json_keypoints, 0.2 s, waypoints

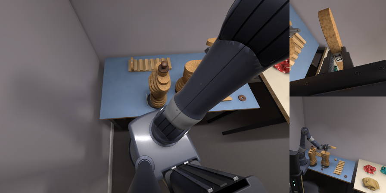R 317 -411 450, 69 -67 -27, 33 -4 94, 21. Base. Camera -2 133 876, 40 -14 -91, -33 -94 0
{"arm": {"points": [233.7, -330.4, 482.9, 309.7, -409.9, 430.6, 323.3, -411.7, 469.3]}, "base": [0.0, 0.0, 0.000]}

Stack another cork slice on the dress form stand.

{"arm": {"points": [215.1, -300.6, 486.5, 306.9, -372.2, 455.7, 311.1, -372.4, 475.3]}}
